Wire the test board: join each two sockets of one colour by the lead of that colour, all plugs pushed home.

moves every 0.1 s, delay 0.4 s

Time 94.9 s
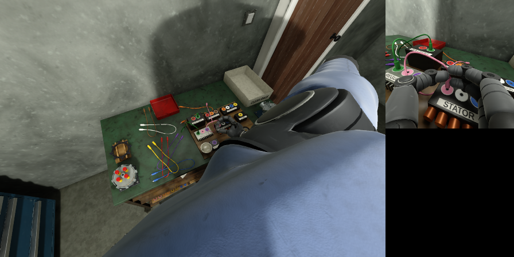C558 R543710393433526570571494570000t500487660i515505660m485510661e635593369 E461558

R502501496502500503500m500494497
R502501496503500504500e501514492
R502500496503499505500t500507496i500497499e506515486
R502500496503499505500t500506496i500498499e509512484
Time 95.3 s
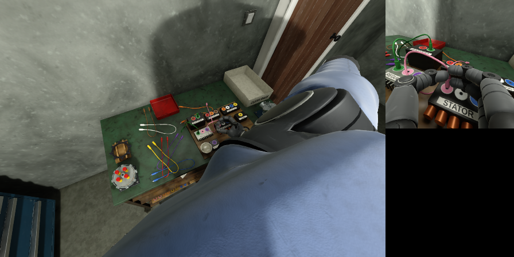C558 R543710393433525570571494570000t500487661i515505660m485510661e635593369 E461558

R501500497503500504500t500507496i500497499e510512483
R501499497503500504500e510512483
R502499497502500504500t500508495i500497498m500493497e509512483
R502501497501500503500
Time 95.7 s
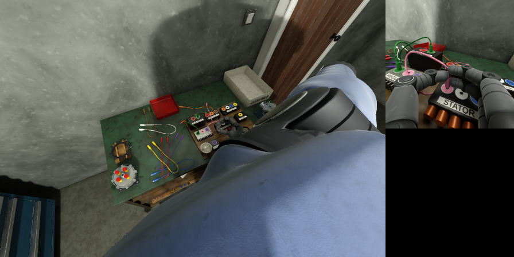C558 R544710392431518570571496570000t500487661i515505660m485510661e636598365 E461558

R501503497e503507492
R500505498e503506492
R500508497e502507493
R500509497t500509494i500496497m500492496e501508494
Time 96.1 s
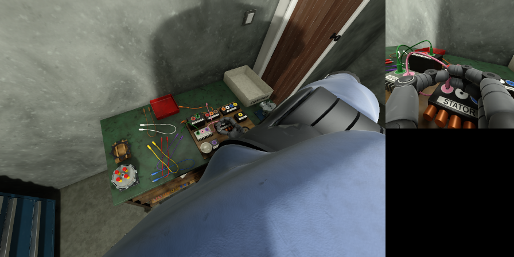C558 R544710392430511571571498570000t500487661i515505660m485510661e640603358 E461558

R501509497e501508494
R501508497t500510493i500495497m500491495e501506495
hold
hold
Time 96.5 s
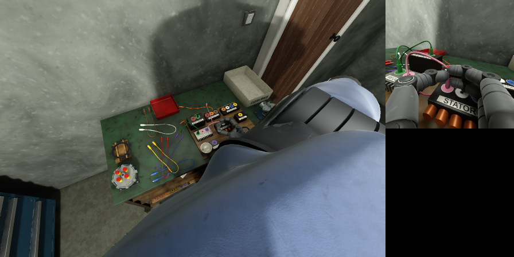C558 R545712392430509571571498570000t500487661i515505660m485511662e641605356 E461558

Rt500511493i500494497m500489495
hold
Rt500512492i500494496m500489494
hold
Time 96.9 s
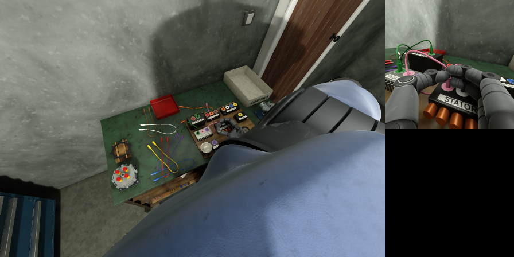C558 R545712393430509571571498570000t500487661i515504660m485511661e642606355 E461558

R500504498t500513491i500493495m500488493
R499500499
R499499499500500499500t500508493i500499497m500493495e503499497
Rt500499497i500509500m500502498
Rt500492499i500515501m500509499
Rt500491499i500515501m500510499
Rt500491500i500510501m500509500
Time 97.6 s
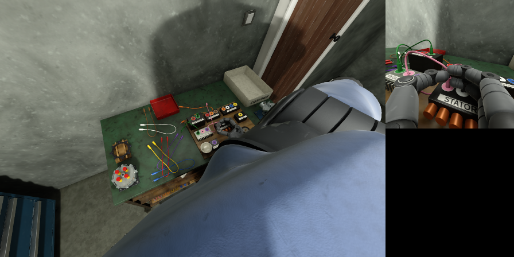C558 R544712393430510571571498570000t500487660i515504659m485511661e642605355 E461558

Rt500497499i500504500m500504500
Rt500499500m500501501
Rt500501500
Rm500499500
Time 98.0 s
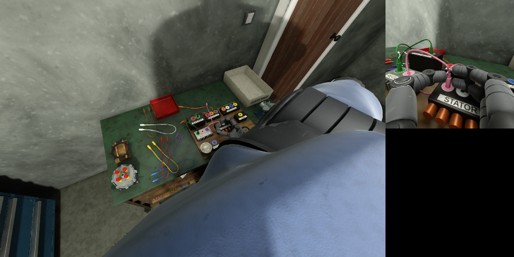C558 R544712392430510571571498570013t500481659i515516660m485517660e643605354 E461558

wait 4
R501500499
hold
hold
hold
R505486493t500498500i500502500m500501500
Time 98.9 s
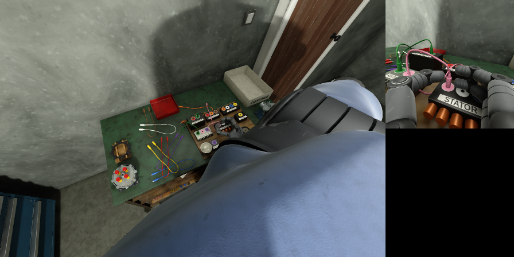C558 R544712392430510571571498570019t500479658i515520660m485520660e643605354 E461558

R509473488501500498500
R508465493502498489500
R504459500504497480500m500501500
R498461509505495474500
R492468520505492470500
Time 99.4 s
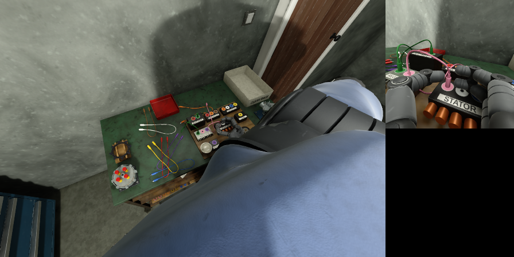C558 R545710391430510571571498570020t500478658i515520660m485520660e644603354 E461558

R490475528505490468500
R489482530505488466500
R488486531504485466500
R489490528502484469500
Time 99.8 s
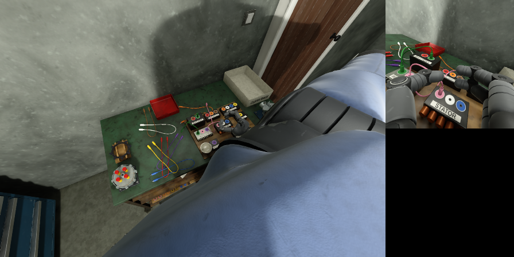C558 R547696390432522570567480572022t500477658i515522660m485521660e648577360 E461558

R491493525501484471500
R492494524501483473500
R492495524500482475500
R491497522499482476500
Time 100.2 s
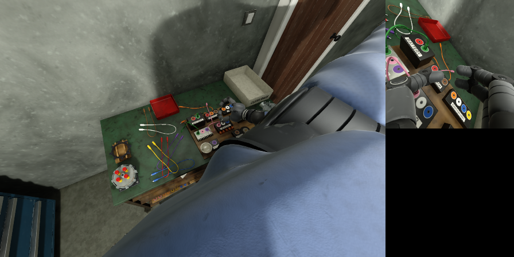C558 R542687404440552561530444577023t500477658i515522660m485522660e648548363 E461558

R491498521498481477500
R491500522497480478500
R492502522497480479500
R491503522496480480500
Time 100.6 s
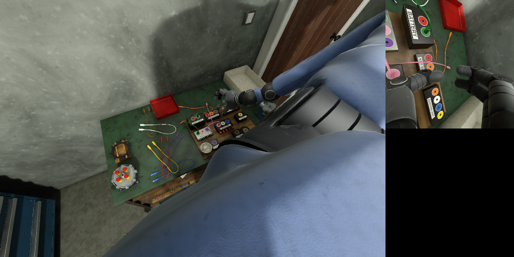C558 R539686414450570550490438578023t500477658i515522660m485522660e648535363 E461558

R491507521495479481500
R491510521495478482500
R490512520494478483500
R490516519493478484500
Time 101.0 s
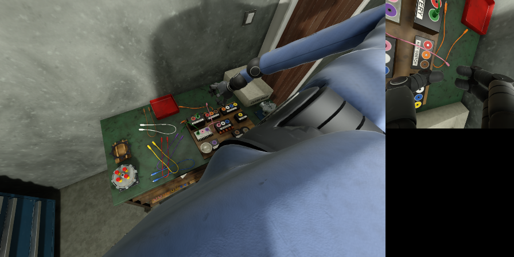C558 R536686426465587535444451567023t500477658i515522660m485522660e647542365 E461558

R490521519493477485500
R489524519492476486500
R489531519493475488500
R489538520494475490500e447540522
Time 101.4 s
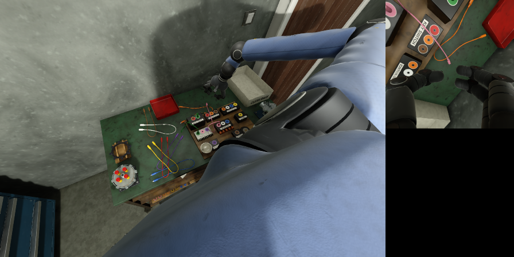C558 R533690436480596519415474545023t500477658i515522660m485522660e639569371 E461558

R491537516496484494500e459522518
R494528510e476506513
R497515503501499499500e489501507
R499504499
